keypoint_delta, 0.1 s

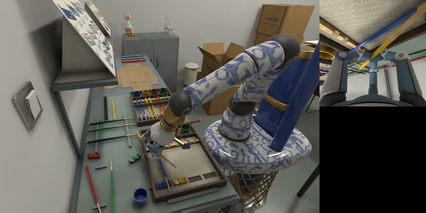R -29 502 472, -36 92 14, -77 -21 -61, 3, tips 0 -12 132, 7 5 131, -6 6 131. Base. Camera 569, 0 54 84, 100 0 0

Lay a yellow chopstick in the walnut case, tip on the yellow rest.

R530507480508500509510501524t500511493i494493494m504487492 B500500500
